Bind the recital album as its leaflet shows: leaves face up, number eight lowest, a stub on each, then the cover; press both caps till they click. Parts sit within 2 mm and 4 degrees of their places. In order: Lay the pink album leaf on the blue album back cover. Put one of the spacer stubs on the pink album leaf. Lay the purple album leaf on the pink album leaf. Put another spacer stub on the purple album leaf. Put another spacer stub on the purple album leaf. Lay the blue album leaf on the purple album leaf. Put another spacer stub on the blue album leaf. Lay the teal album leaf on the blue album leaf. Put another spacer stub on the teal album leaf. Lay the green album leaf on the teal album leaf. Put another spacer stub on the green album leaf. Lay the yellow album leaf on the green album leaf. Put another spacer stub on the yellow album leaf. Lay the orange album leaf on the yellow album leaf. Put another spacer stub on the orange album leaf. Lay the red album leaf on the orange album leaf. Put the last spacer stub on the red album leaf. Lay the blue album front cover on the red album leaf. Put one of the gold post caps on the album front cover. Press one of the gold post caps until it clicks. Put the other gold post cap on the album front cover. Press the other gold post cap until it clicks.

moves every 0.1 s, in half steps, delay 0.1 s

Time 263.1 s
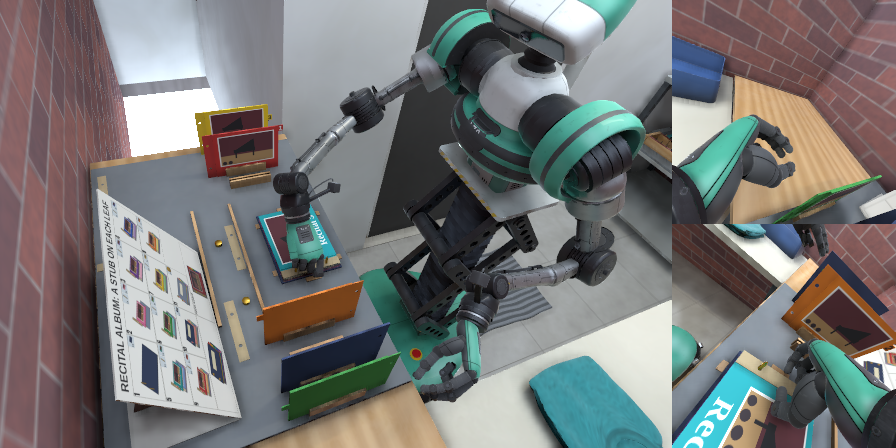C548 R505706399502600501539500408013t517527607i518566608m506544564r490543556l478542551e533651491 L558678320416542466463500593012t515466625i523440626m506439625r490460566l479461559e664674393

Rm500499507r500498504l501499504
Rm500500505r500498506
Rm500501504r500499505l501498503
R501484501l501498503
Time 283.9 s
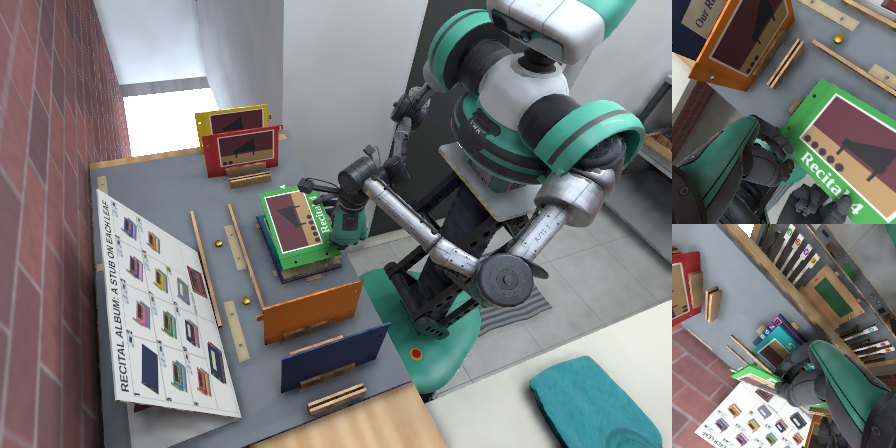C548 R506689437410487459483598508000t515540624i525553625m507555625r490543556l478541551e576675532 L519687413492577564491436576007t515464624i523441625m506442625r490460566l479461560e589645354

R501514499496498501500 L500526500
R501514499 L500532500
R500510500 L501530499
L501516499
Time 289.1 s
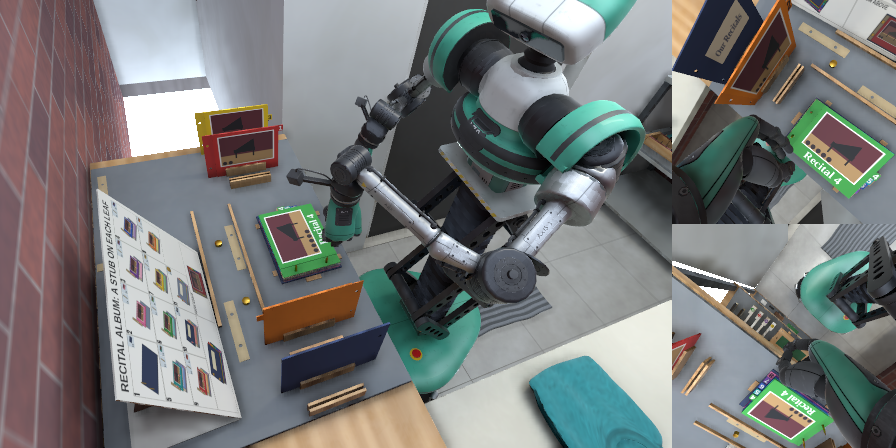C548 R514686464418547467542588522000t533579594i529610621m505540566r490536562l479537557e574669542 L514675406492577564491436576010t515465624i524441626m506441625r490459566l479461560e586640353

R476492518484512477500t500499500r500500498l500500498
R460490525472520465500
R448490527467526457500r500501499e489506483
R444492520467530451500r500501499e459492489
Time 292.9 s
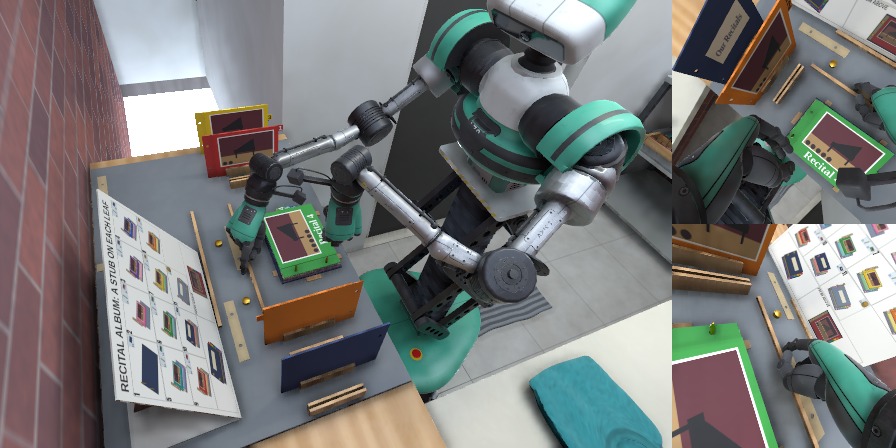C548 R469708411505599509453510412000t533578594i529610621m505540564r490537559l478537555e539655483 L514675406492577564491436576010t515465624i524441626m506441625r490459566l479461560e586640353

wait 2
R500500503
R495500515
R489500529i500499500
R486500538
R485500539
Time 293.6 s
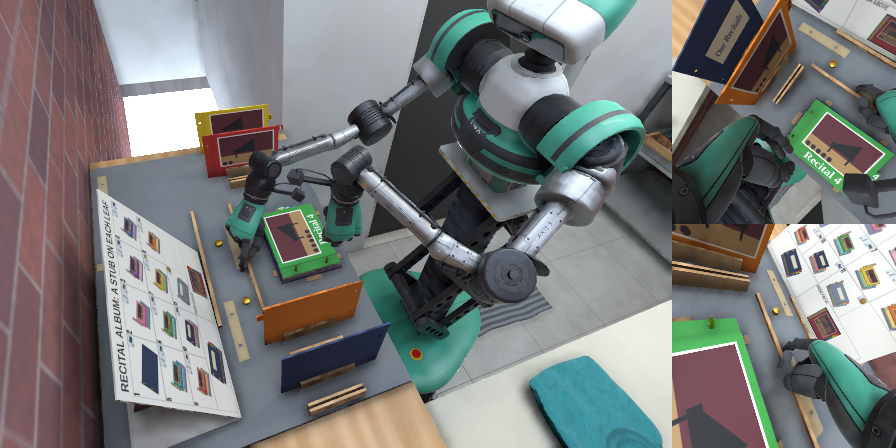C548 R468708414505599509453510412000t533578594i529611621m505540564r490537559l478537555e539656485 L514675406492577564491436576010t515465624i524441626m506441625r490459566l479461560e586640353

R486500538i500498501
R485500539
R485500539i499497502
R485500539
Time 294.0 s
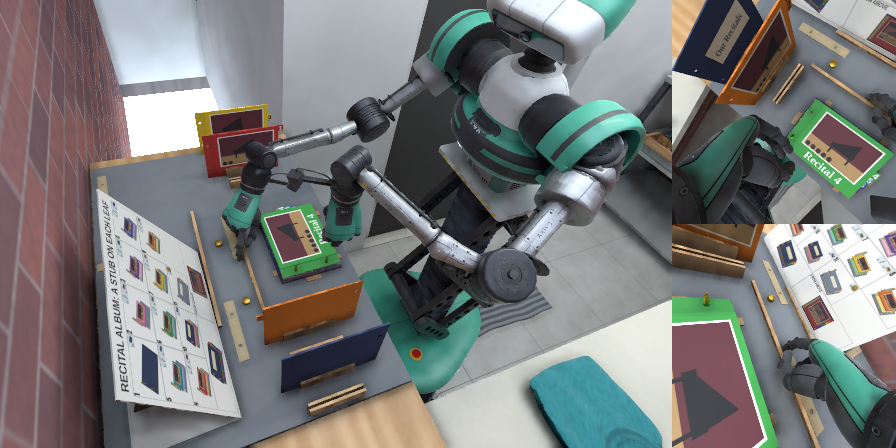C548 R464708422505600509453510412000t533578594i530612620m505540564r490537559l478537555e538657490 L514675406492577564491436576010t515465624i524441626m506441625r490459566l479461560e586640353

R486500538i498496502
R486500538
R485500539i498497501
R485500539
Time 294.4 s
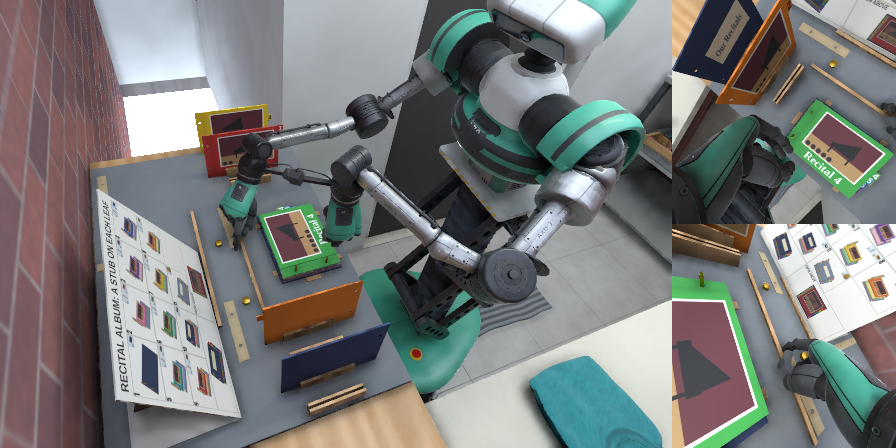C548 R461708430505600509453510412000t533578594i529611621m505540564r490537559l478537555e537657494 L514675406492577564491436576010t515465624i524441626m506441625r490459566l479461560e586640353

R485502539
R486502538i499497501
R485500539
R485500539
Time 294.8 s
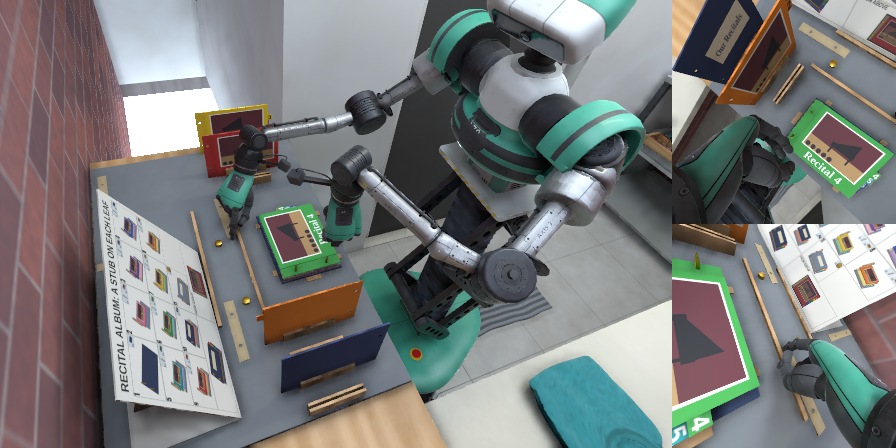C548 R458708438505600509453510412000t533578594i529611621m505540564r490537559l478537555e537657498 L514675406492577564491436576010t515465624i524441626m506441625r490459566l479461560e586640353

R485502539i499496501
R485502539
R486500541
R486500541
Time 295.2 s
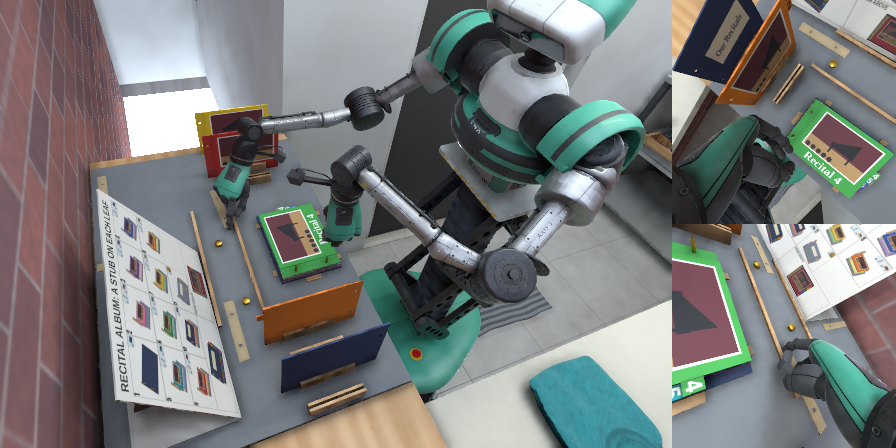C548 R454708446505600508453510412000t533578594i529610621m505540564r490537559l478537555e536656502 L514675406492577564491436576010t515465624i524441626m506441625r490459566l479461560e586640353

R486502538
R488502531
R492500521
hold
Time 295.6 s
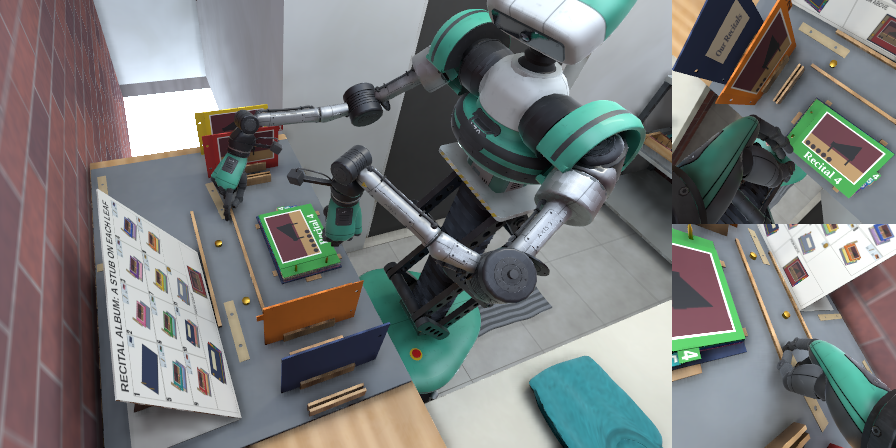C548 R452708454505600508454510412000t533578594i529610621m505540564r490537559l478537555e535655505 L514675406492577564491436576010t515465624i524441626m506441625r490459566l479461560e586640353

hold
hold
R501470499i498497502
R502438496
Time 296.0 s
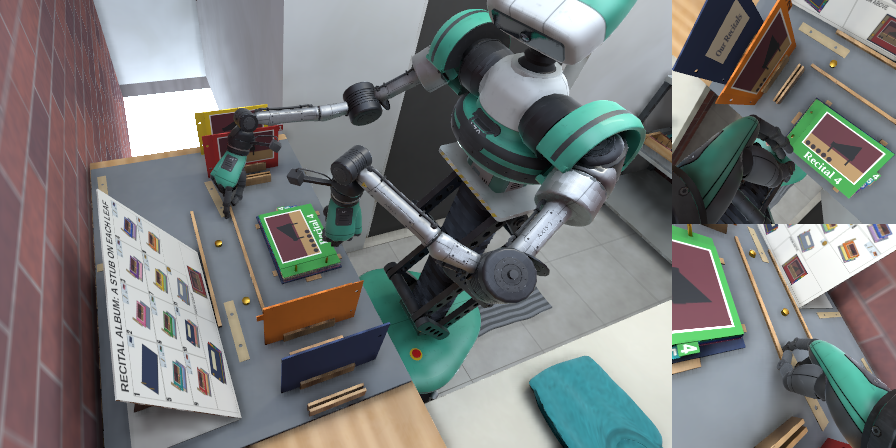C548 R451708455505600509454510412000t533578594i529610621m505540564r490537559l478537555e535655505 L514675406492577564491436576010t515465624i524441626m506441625r490459566l479461560e586640353

R502426493i500501500
R503436494i501502499
R502460496
hold
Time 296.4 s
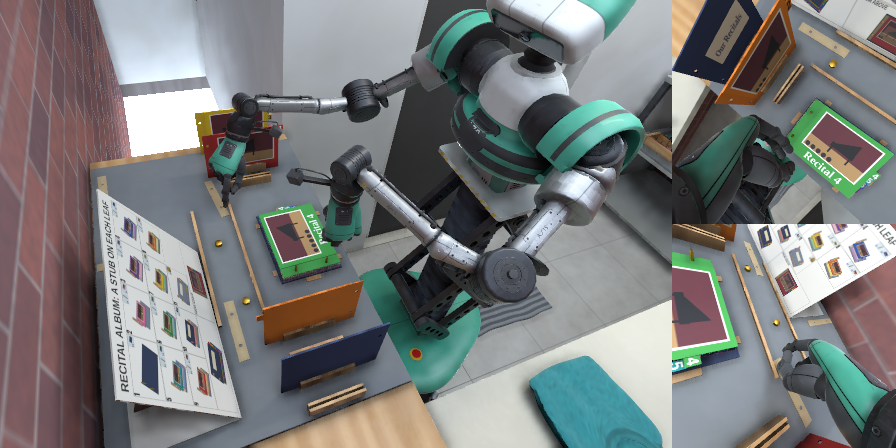C548 R451695455505599509453510412000t533578594i528608622m505540564r490537559l478537555e533653507 L514675406492577564491436576010t515465624i524441626m506441625r490459566l479461560e586640353

R500498500i501501499
hold
hold
Rt499498502i499500500
Rt498485515i495499501m500500502
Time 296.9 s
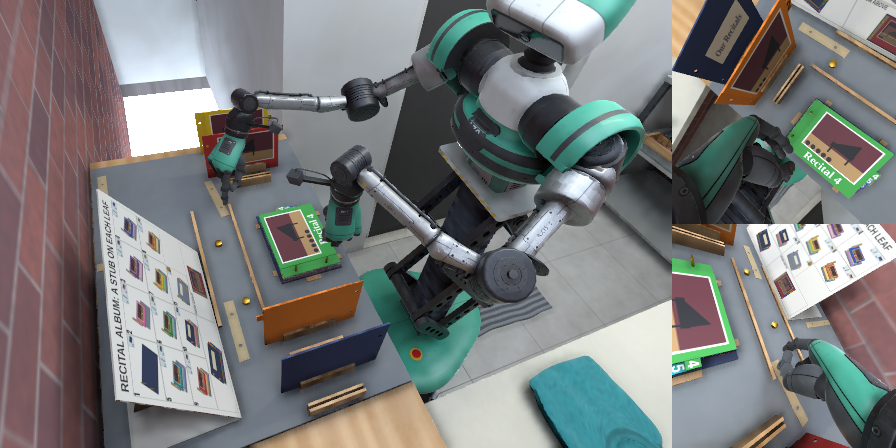C548 R451693454505599509453511412000t533578594i529610621m505540564r490537559l478537555e533653506 L514675406492577564491436576010t515465624i524441626m506441625r490459566l479461560e586640353

Rt493453531i491498502m501501505r500501501l500501501
Rt488427527i491497502m501502507r500501503
Rt486431512i492496502m501501506r500502506l501501504
Rt489455499m500502505
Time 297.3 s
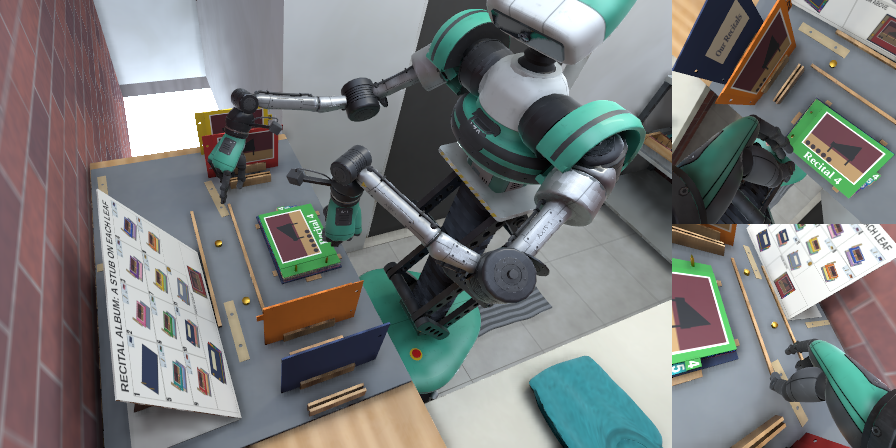C548 R451693454505599509453511412026t527534625i520608623m506541569r490538560l478538556e533653506 L514675406492577564491436576010t515465624i524441626m506441625r490459566l479461560e586640353

Rt493479496m500502504l500501503
Rr500501501l500501501
Rt499497499r500501501
R499498501500504500500t500508501i499495501 L503498497501500501500
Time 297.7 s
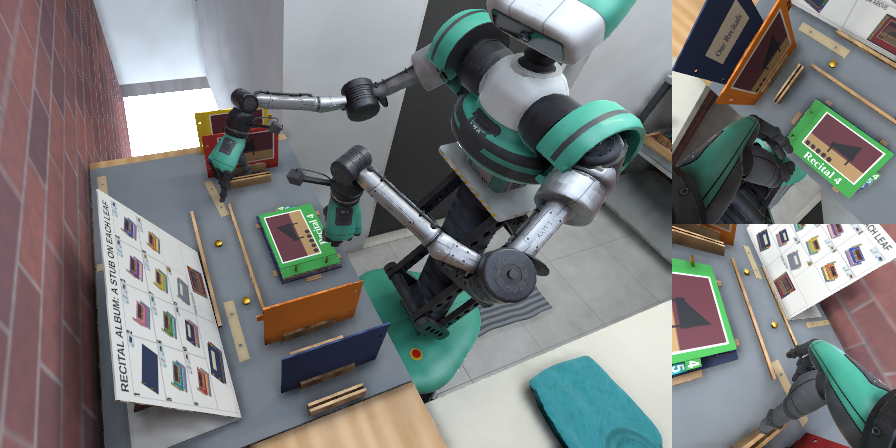C548 R451693454505599509453511412071t515489623i516605624m506544574r490540565l479539559e533653506 L514675406492577564491436576010t515465624i524441626m506441625r490459566l479461560e586640353

R494500500499508501500t500511501i499490501 L507496496
R490502501499510501500t500511501i500488501 L511496492501498504500
R486502503499514501500t500509498i500487494 L516498488501498507500
R482504504497518503500t500510493i500487488 L519498485503498509500
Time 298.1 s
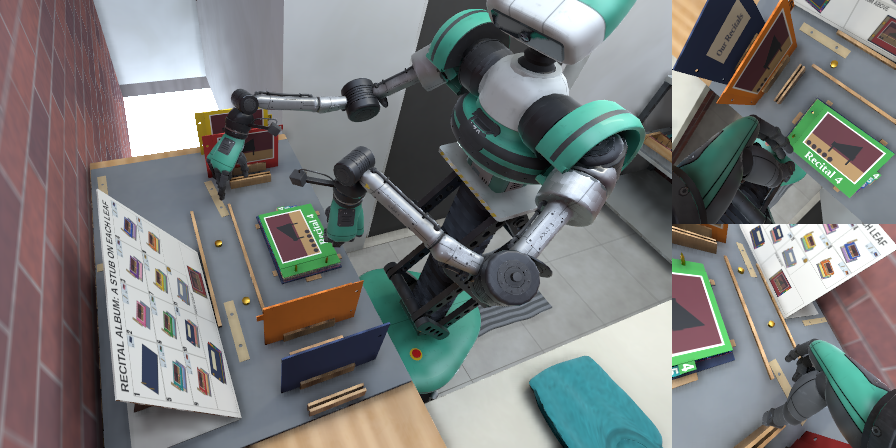C548 R450694454505600508449510415055t515499625i515595625m506544575r490540566l479539559e533653506 L515674405491576564491435576010t515465624i524441626m506441625r490459566l479461560e588640351

R474510505497522503500t500512484i501488483 L522496482504498507500
R472516508498526504500t500510485i501490489 L524490482504500504500
R470516512498528504500t501509490i501491495 L527482485501502499500
R473514512496528504500t501508496i500497499 L530480488499502493500e513486482
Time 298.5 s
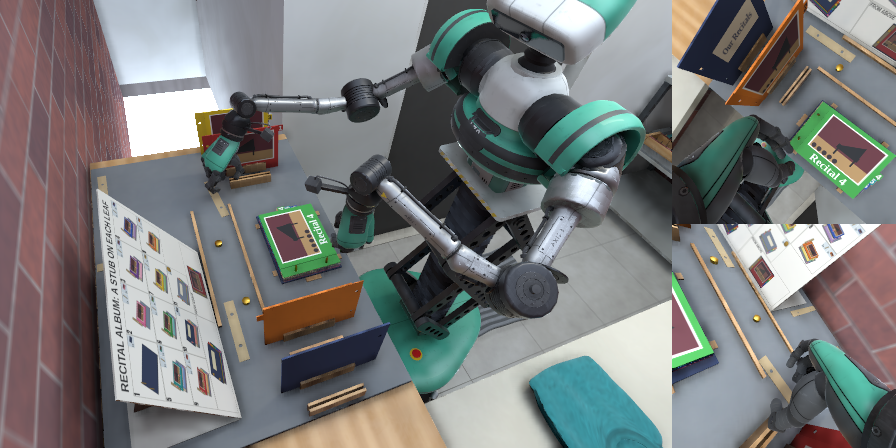C548 R445696455504600506436507424031t516514610i516577609m506544575r490540566l479539559e533653505 L519674401486574566494433574010t515465624i524441626m506441625r490459566l479461560e595641346

R476510509497528506500t501503499i501496500 L530480488497502491500e512474478
R480510508498526504500t500504499i500498500 L530480488497502494500e515472478
R484506504498524504500 L526482489499502496500e515476481
R487502501497522506500t500500499 L523486492499502496500e512482486
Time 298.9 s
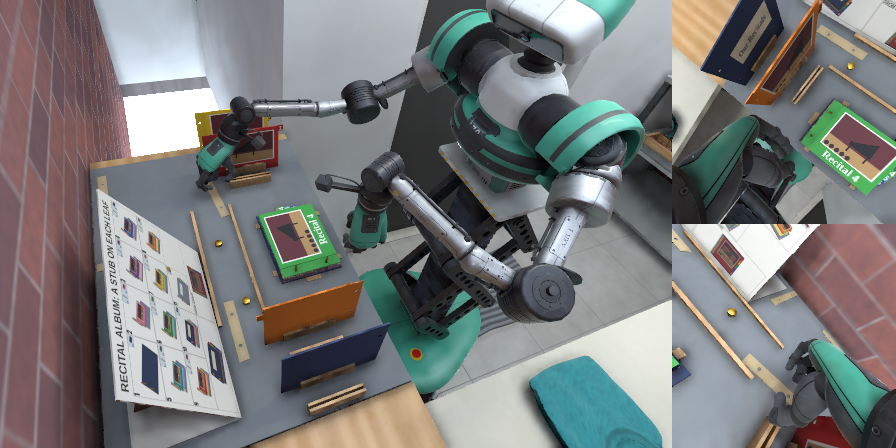C548 R439700458503600503421504439022t517521607i517571608m506544575r490540566l479539559e533653504 L526670399490575565492434575010t515465624i524441626m506441625r490459566l479461560e598636342

R490504501498518504500t500501499i501496498m500500499r500500499 L517488492e510484487
R494504503499512501500t500501500i500499500r499500500 L514490495499500499500e509488492
R496506501499508501500t500502500i500498499 L510492496499500499500
R497504500t501500501i500502501r500500501 L506494497
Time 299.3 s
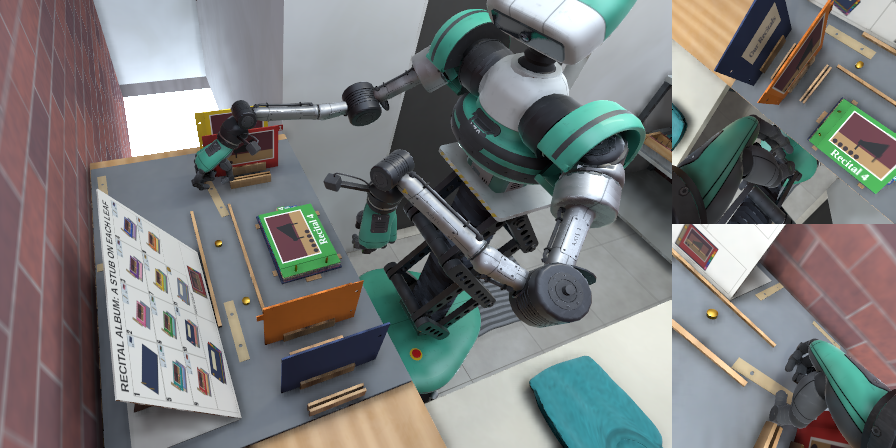C548 R437701458501600501413501450018t516523606i517569607m506544574r490540566l479539559e534654503 L530668397492576564491435576010t515465624i524441626m506441625r490459566l479461560e600632339

R500502500501502501500m500500501
hold
hold
hold
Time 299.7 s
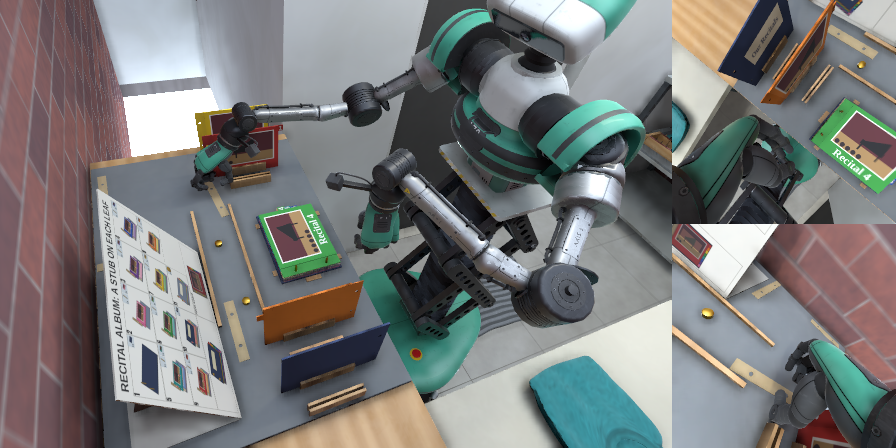C548 R436702458500600501412500452019t517523607i517570608m506544574r490540566l479539559e534654503 L531667396492576564491436576010t515465624i524441626m506441625r490459566l479461560e601632339

hold
R503518500
R503538500
R503544500499500499500
R500534500
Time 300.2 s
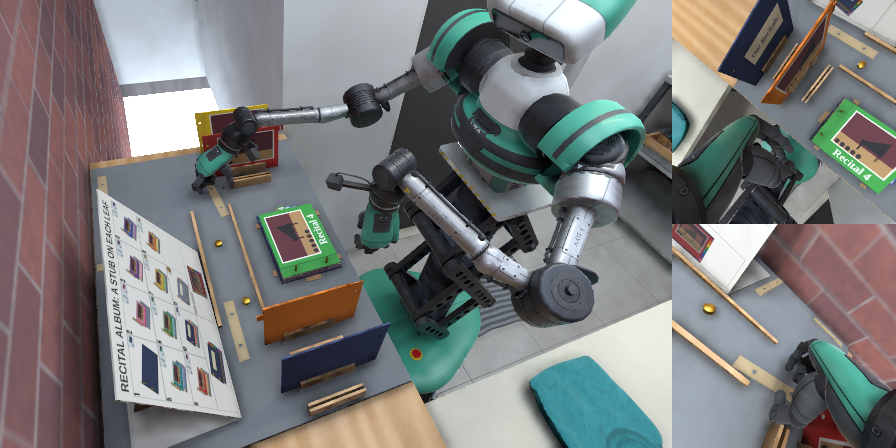C548 R437706458500600501412501452019t517523607i517570608m506544575r490540566l479539559e535655502 L531667397492576564491436576010t515465624i524441626m506441625r490459566l479461560e601632339

R500526500
R501518501
R501510501
hold
